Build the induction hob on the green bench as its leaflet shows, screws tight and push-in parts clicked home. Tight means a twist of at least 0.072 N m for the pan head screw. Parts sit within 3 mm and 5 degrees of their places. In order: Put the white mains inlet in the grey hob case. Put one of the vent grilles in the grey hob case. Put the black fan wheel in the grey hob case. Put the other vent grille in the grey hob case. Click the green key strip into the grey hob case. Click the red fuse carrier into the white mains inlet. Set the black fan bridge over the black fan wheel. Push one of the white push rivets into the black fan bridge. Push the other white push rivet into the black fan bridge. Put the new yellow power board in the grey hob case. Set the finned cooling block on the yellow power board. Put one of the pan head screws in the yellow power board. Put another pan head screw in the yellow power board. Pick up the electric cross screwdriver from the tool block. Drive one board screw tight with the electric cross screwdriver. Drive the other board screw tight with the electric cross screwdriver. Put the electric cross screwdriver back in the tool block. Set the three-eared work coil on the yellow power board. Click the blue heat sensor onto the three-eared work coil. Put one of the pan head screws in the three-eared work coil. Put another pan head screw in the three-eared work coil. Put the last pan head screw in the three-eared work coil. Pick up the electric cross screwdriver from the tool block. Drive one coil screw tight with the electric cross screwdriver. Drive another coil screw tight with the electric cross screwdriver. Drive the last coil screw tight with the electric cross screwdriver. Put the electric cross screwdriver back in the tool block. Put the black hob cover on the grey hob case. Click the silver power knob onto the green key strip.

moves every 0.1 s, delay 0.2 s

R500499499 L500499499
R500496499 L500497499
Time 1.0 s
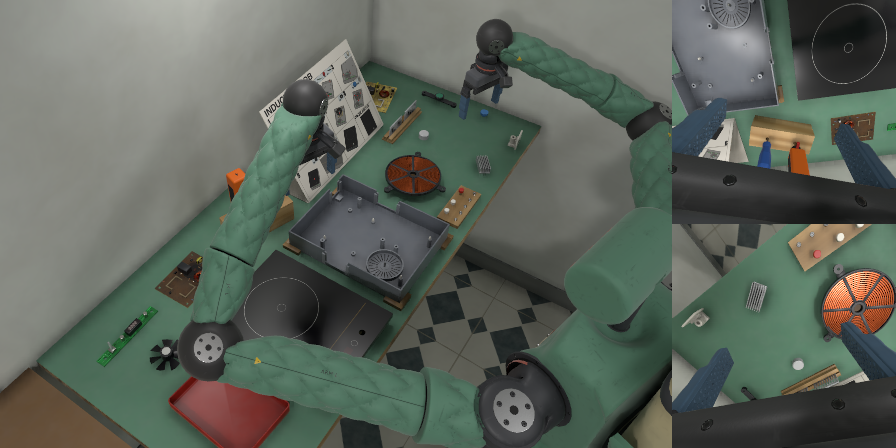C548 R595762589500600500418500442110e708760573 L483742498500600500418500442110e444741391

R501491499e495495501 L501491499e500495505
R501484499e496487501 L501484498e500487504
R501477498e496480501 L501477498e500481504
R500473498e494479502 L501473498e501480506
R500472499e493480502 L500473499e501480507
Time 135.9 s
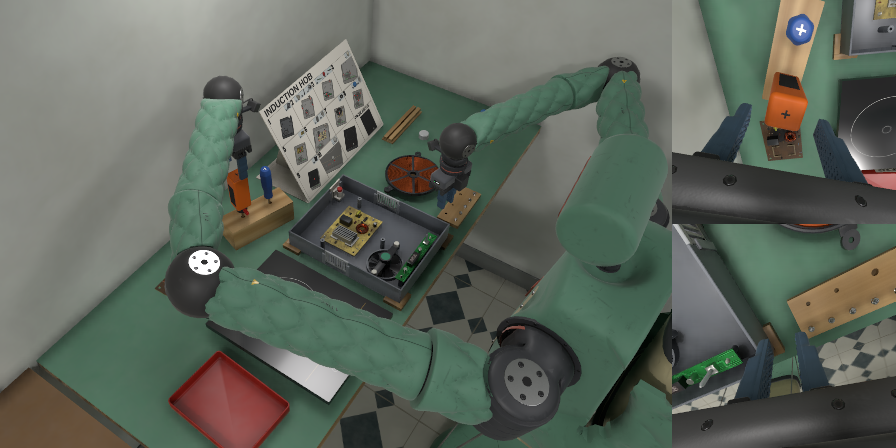C548 R579804538500600500575500566021e691740590 L437761528500600500562500421064e445705401

R505520500
R501512499
R499504499
hold
hold
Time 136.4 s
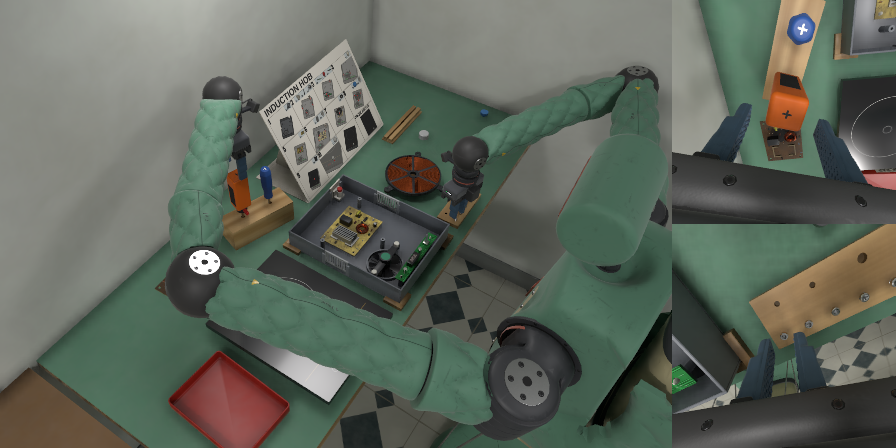C548 R581812538500600500575500566021e697744588 L437761529500600500562500421064e445705401

hold
hold
hold
R499499498
hold
hold
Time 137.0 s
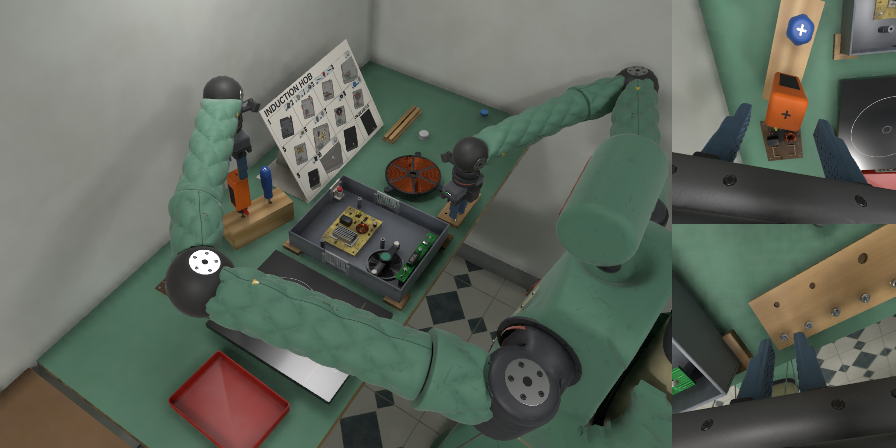C548 R581812538500600500575500566021e696744588 L437761528500600500562500421064e445705401

hold
R501503498
R501508498
R501509498
R501508499
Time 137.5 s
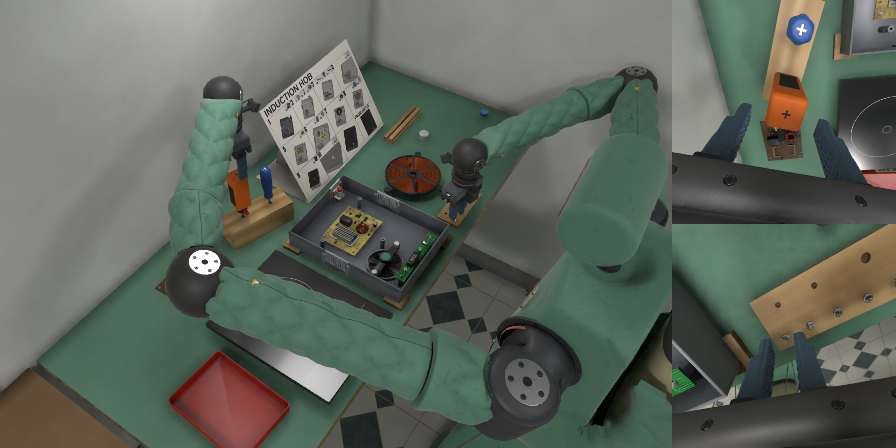C548 R581814538500600500575500566021e696744588 L437761528500600500562500421064e445705401

R501506499e494500501
R500506499
hold
hold
hold
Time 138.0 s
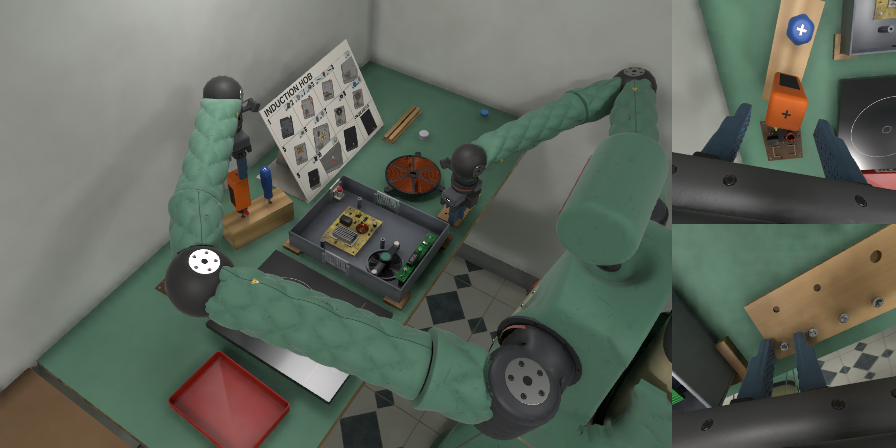C548 R581818538500600500575500566021e696745588 L437761528500600500562500421064e445705401

R501498498500500500479
hold
R500499499
hold
R500499499
hold
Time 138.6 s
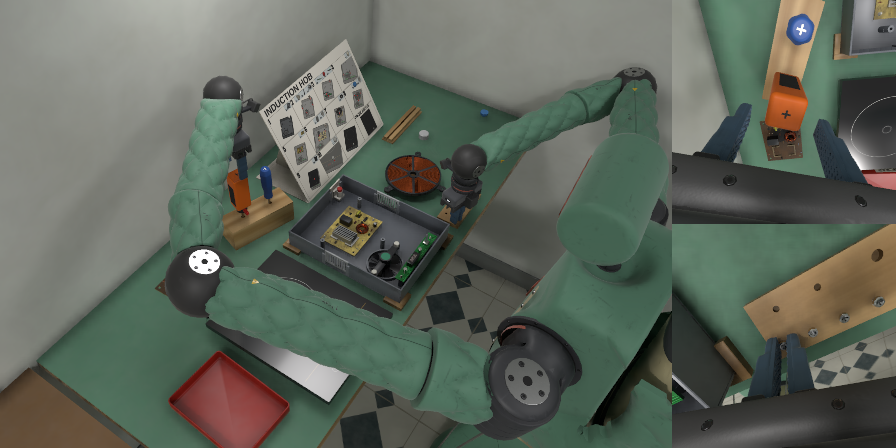C548 R581818538500600500575500566008e696745588 L437761528500600500562500421064e445705401

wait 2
R500486498
R498472498
R489456495
R478448490
R462453483e444487517
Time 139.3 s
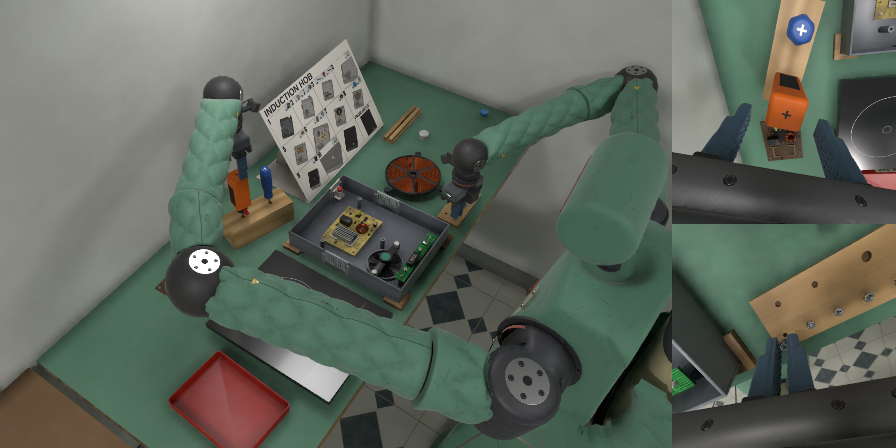C548 R579805537499600500575501566008e695742588 L437761528500600500562500421064e445705401

R449465478e426487519
R441477475e416491517
R437483474e413496511
R437488473e414496505
R438491473
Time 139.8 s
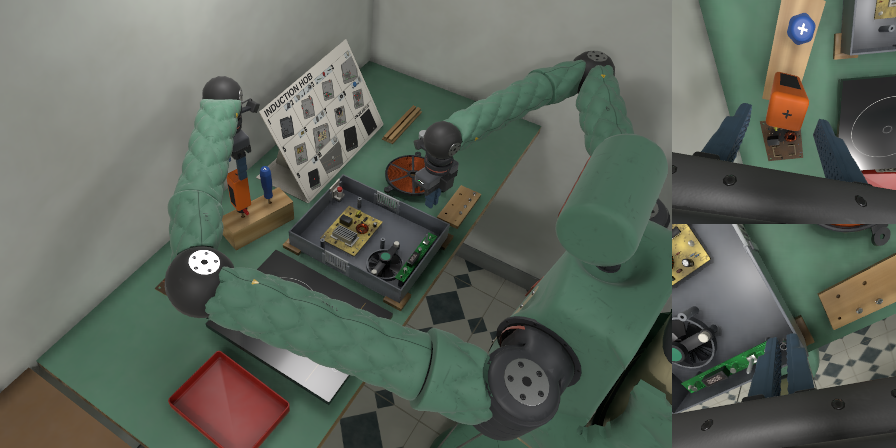C548 R554792527500600500575500566008e659736596 L436761529500600500562500421064e445705401

R438494473
R437499473
R439507474
R443516476e434509485
R460529483
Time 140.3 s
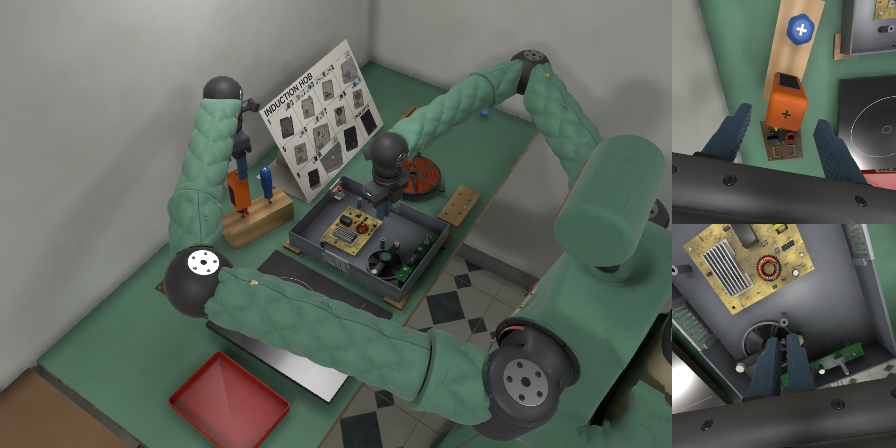C548 R519792512501600500575500566008e619736592 L437761528500600500562500421064e445705401

R477539490
R493541496
R500533499
R502523500
R501513500
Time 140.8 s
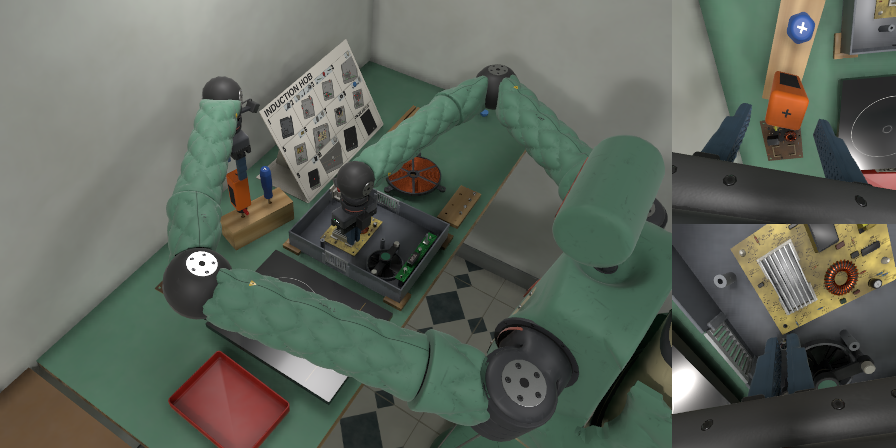C548 R510808508500600500575500566008e606745589 L437761528500600500562500421064e445705401

R500505500
hold
R501499500
hold
hold
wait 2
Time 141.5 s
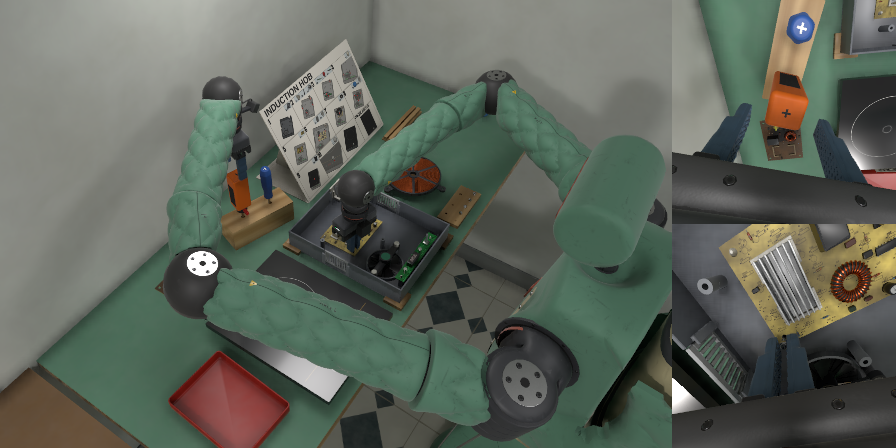C548 R510812508500600500575500566008e607747589 L437761528500600500562500421064e445705401

R502498500
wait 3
R501500499
R501503498
R501504498
R500504499
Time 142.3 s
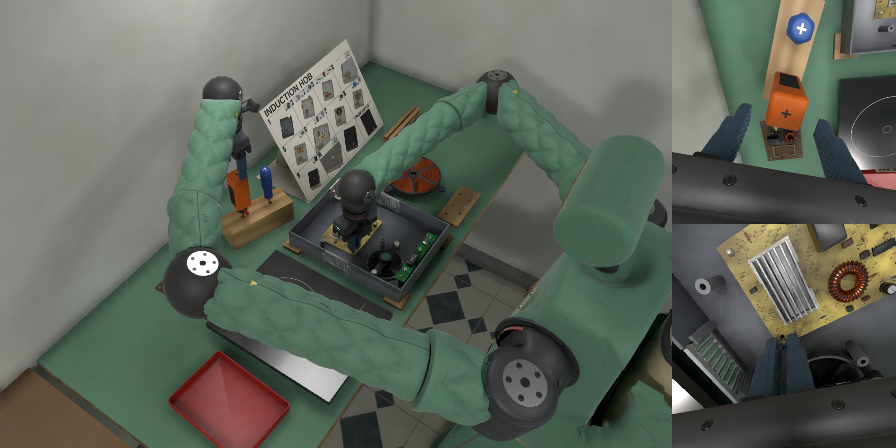C548 R511813508500600500575500566008e607747589 L437761528500600500562500421064e445705401

R500503499
R501503499
R501503499
R501504499
hold
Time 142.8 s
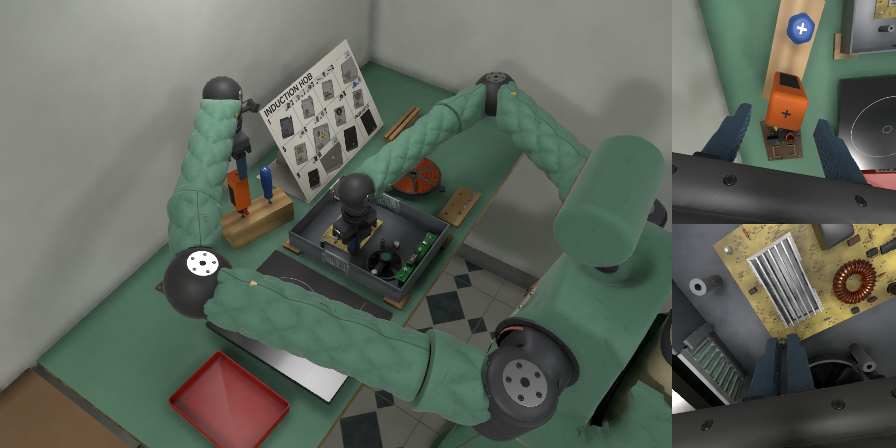C548 R510815508500600500575500566008e607749589 L437761528500600500562500421064e445705401

hold
R501499500
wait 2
R501499500500500500514
R501499500500500500506
hold
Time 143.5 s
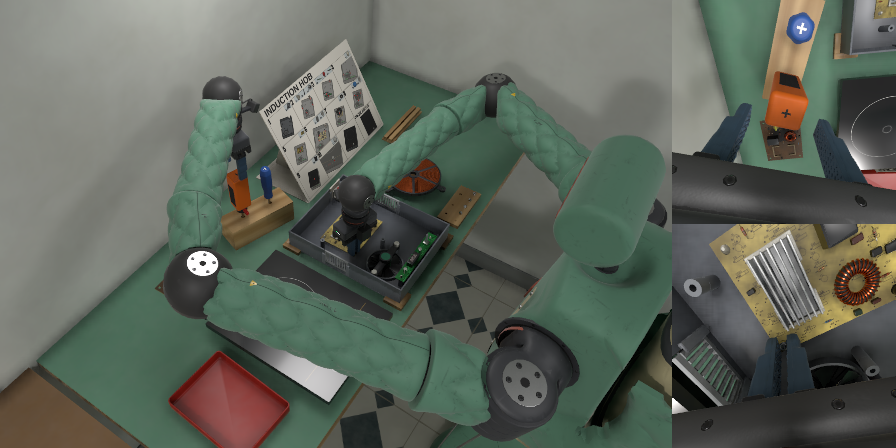C548 R510816508500600500575500566008e607749589 L436761528500600500562500421064e445705401

hold
hold
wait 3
R500488499
R500477499
R500466499e497482500
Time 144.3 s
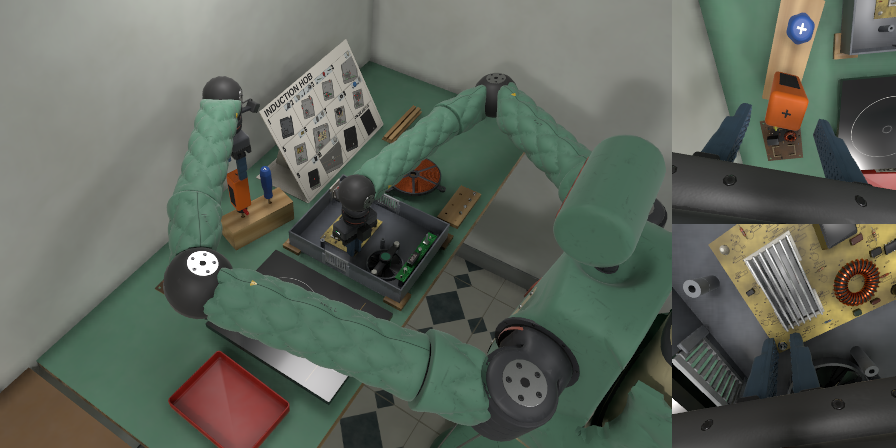C548 R511815508500600500575500566014e607749589 L437761528500600500562500421064e445705401

R503462500
R511459504500499500500
R524463509500497499504
R539473517500496499500
R552483524500496500503
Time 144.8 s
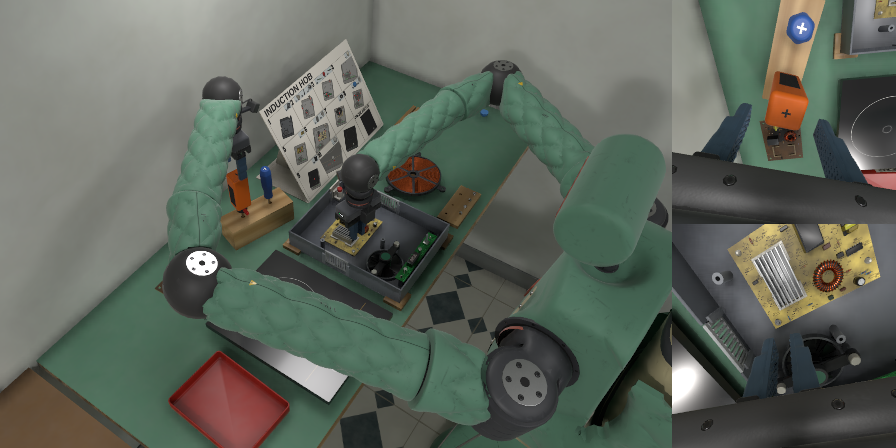C548 R515797510500600500574500567014e612739591 L436761528500600500562500421064e445705401

R560492528500495500500e567499512
R560497527500494500500e569500508
R560501527500494499500e571502505
R559504526500494499500e572505500
R558506526500493499500e573507496
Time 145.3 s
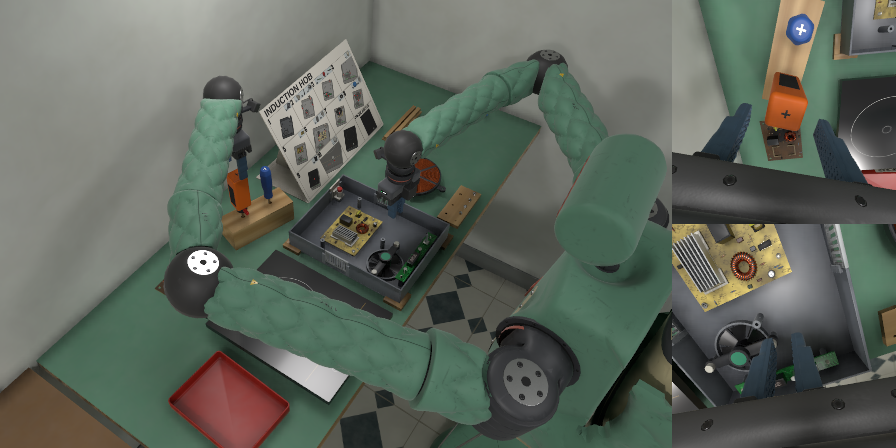C548 R546793526500600500567500574017e646737596 L437761528500600500562500421064e445705401

R558508526500493500503e575505491
R558510526500494500500
R557512525501495499504
R553519523501495499500
R544525519500496500500
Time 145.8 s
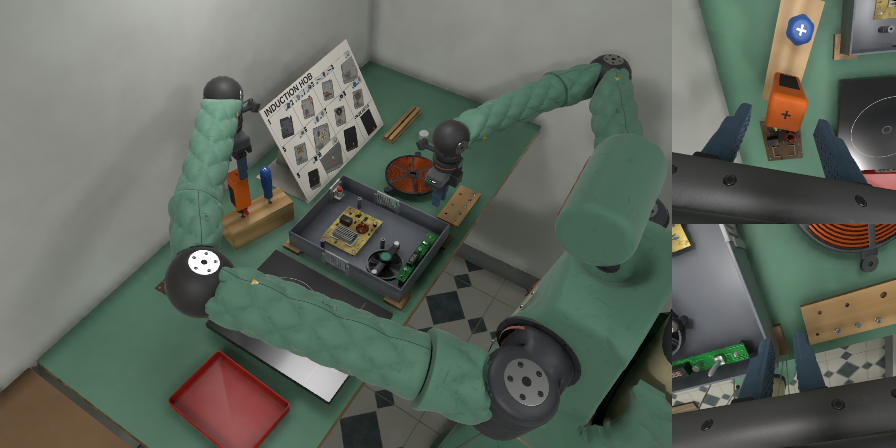C548 R573798538500600500559500581021e687739591 L437761528500600500562500421064e445705401

R528527512
R513524505500499499500
R503518501
R500511499
hold
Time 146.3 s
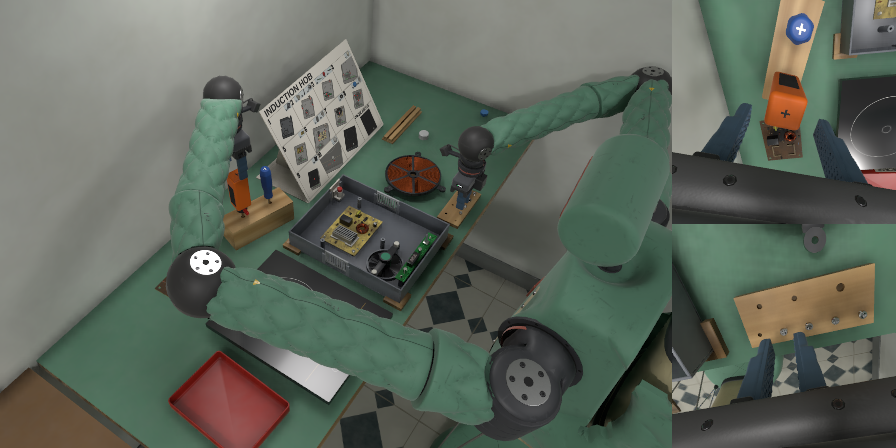C548 R586811545501600500556500583021e704742585 L437761528500600500562500421064e445705401

hold
hold
hold
R500499499
hold
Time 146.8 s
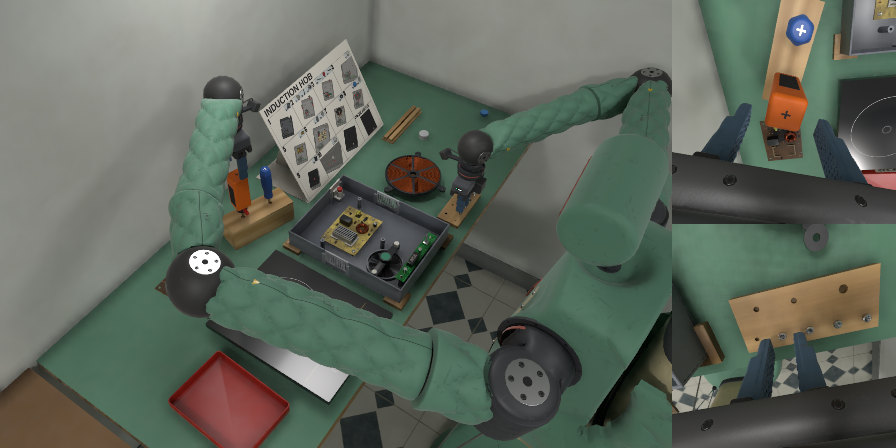C548 R586812545501600500556500583021e704743585 L437761528500600500562500421064e445705401

hold
R499499498
hold
hold
hold
R501503498
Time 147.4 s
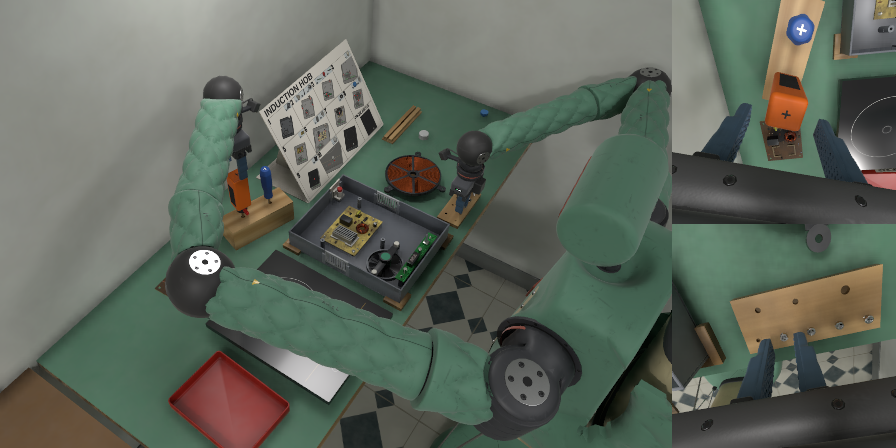C548 R585812545501600500556500583021e704743585 L437761528500600500562500421064e445705401

R501508498e494501502
R500512498e493501503
R500512499
R500508499
hold
R500498499
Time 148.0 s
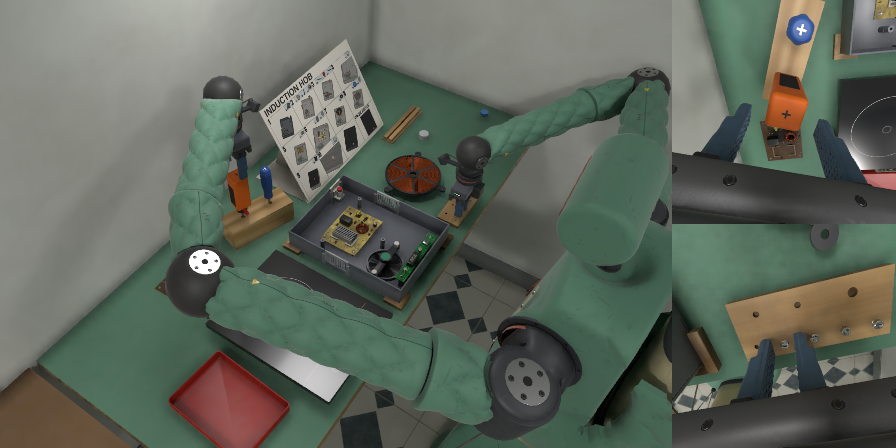C548 R586818544501600500556500583021e703743585 L437761528500600500562500421064e445705401

R501498499500500500479
hold
hold
hold
hold
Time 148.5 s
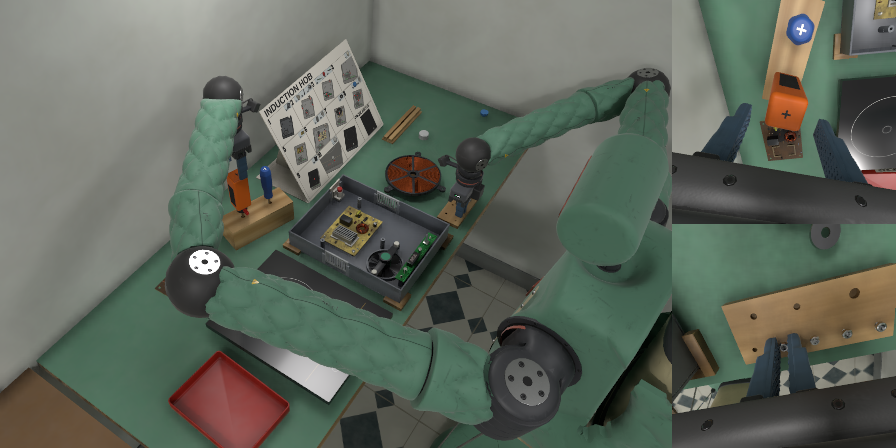C548 R586818544501600500556500583008e703743585 L437761528500600500562500421064e445705401

hold
R499486498
R496474498501499501500
R484465499501497501500
R468463500500494500500
R451468502500492499500
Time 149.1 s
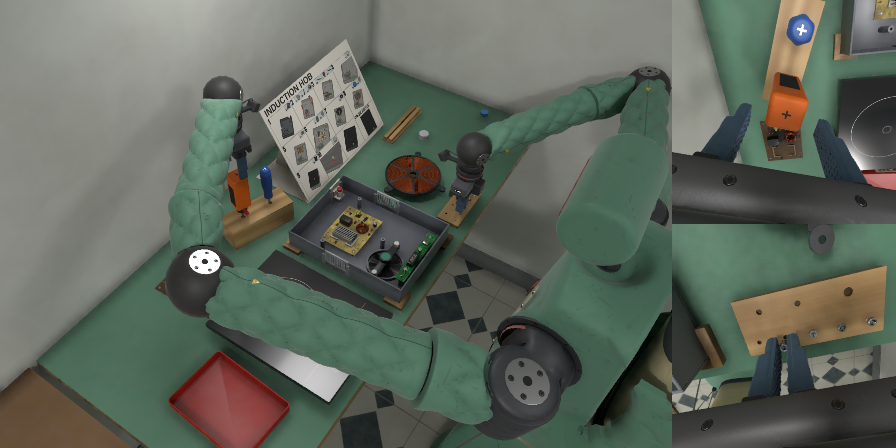C548 R582808544500600500553500585008e701742586 L437761528500600500562500421064e445705401

R440476503500491499500e431494522
R436483502500489500500e429493519
R435486502500488501500
R435489501500488501500
R435490502500488501500
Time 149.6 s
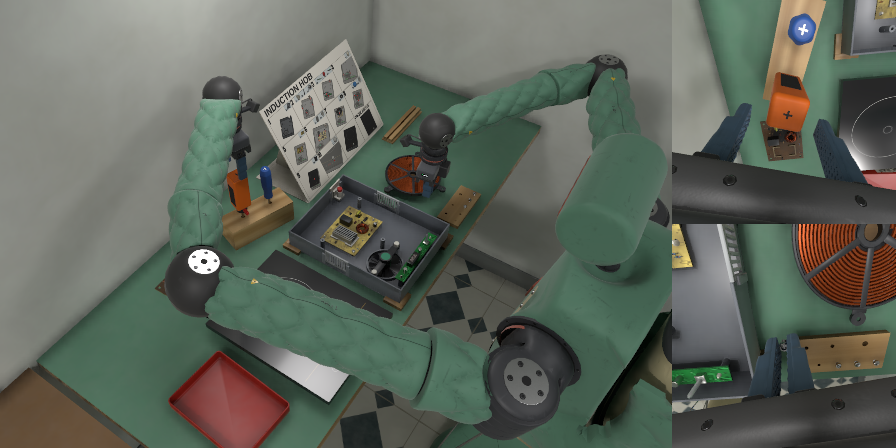C548 R554799546501600500539500592008e670738595 L436762529500600500562500421064e445706401

R435493502501488501500
R434495502501489501500e432499500
R438500502501491500500
R442506502500493501500
R460518501500495501500
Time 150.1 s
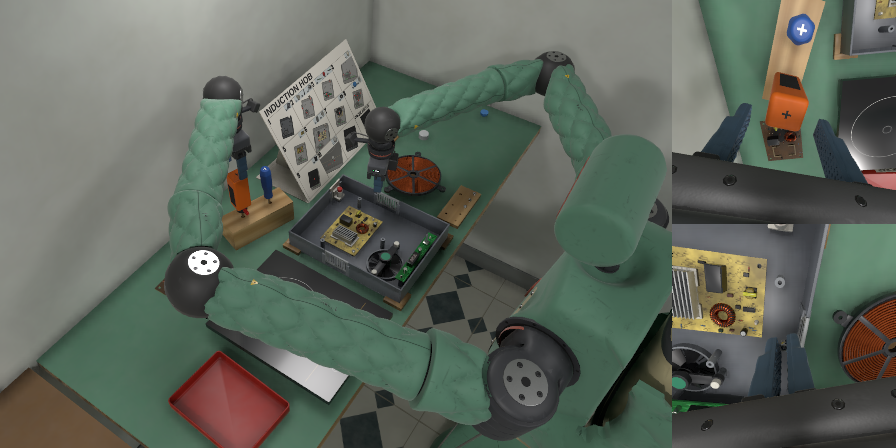C548 R520796547501600500520500598008e637737595 L437761528500600500562500421064e445705401

R479527500
R494530500501499501500
R500528500
R501520500
R500513499
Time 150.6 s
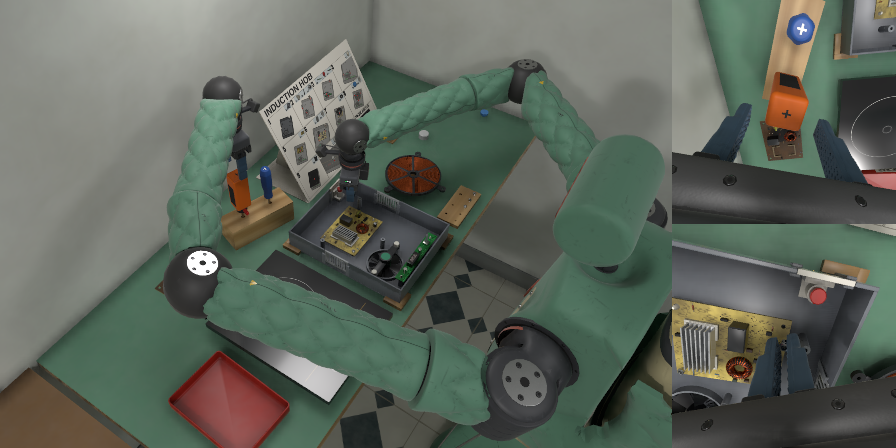C548 R509809547500600500515500599008e626744594 L437761528500600500562500421064e445705401

R500505499
hold
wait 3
R501498499
hold
hold
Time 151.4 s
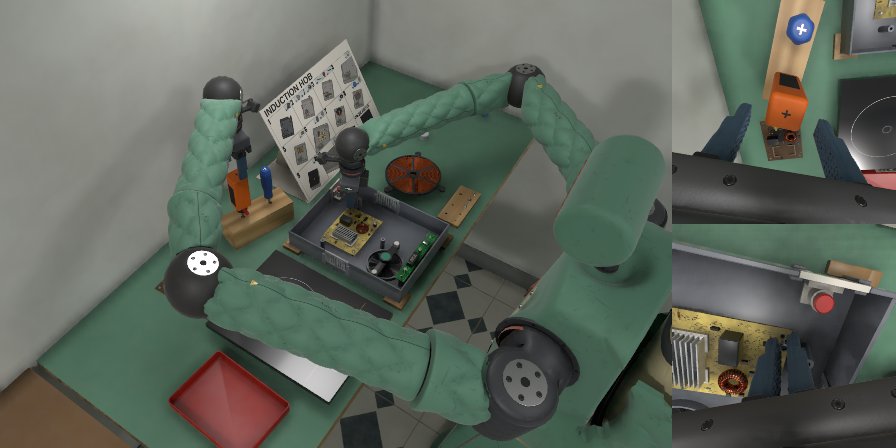C548 R509812548500600500515500599008e626746594 L437761528500600500562500421064e445705401

hold
R500499498
R500501498
R500503498
R500504499
R500503499
R500503498
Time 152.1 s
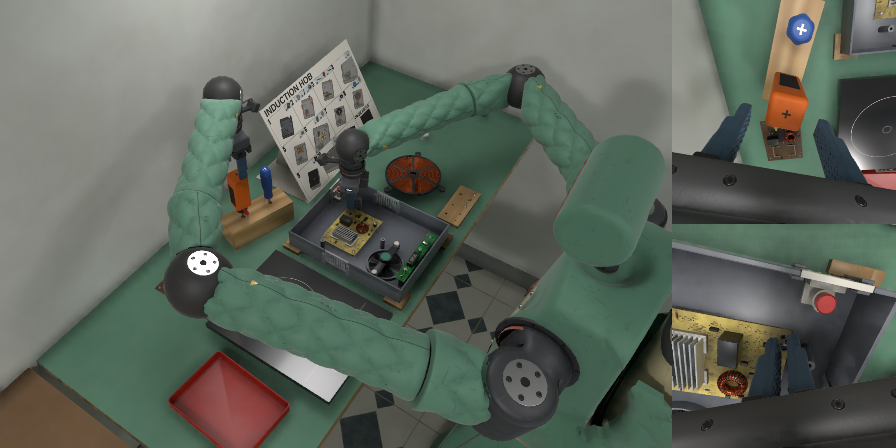C548 R509814547500600500515500599008e626746594 L437761528500600500562500421064e445705401

R500503498e495502499
R500503499
R500502499
hold
hold
